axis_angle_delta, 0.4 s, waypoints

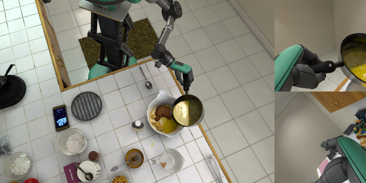R 365 96 670, 4 100 -6, 100 -4 3, 96, tips 15 -12 123, 21 106 124, 4 106 125, -13 107 122, -28 104 102. L 301 603 204, 46 52 -72, 27 -86 -44, 0, tips 16 -43 123, 21 -54 124, 5 -46 121, -12 -49 122, -28 -49 108. Camera 752 505 1063, -35 -13 -93, -38 92 2

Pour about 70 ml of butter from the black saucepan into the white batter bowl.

right position: 0.0 -0.1 0.0; rotation: 0.40 -0.81 -0.42 0.1
left position: 0.0 -0.1 0.2; rotation: -0.26 -0.97 -0.01 0.8; thumb: -0.1 -2.9 -1.4; index: -0.2 2.5 -1.3; middle: -0.1 0.2 -0.1; ring: 0.0 0.0 0.0; little: 0.0 0.0 0.0
